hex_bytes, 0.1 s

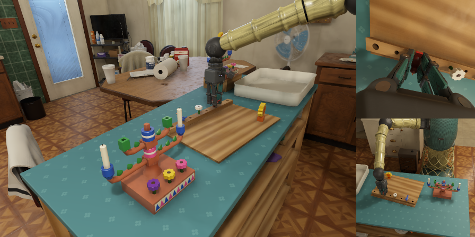R 148 371 939, 0 100 0, -74 0 -67, 19. Camera 436, -2 44 90, 100 5 0

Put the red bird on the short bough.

7FE808783800800800DE8
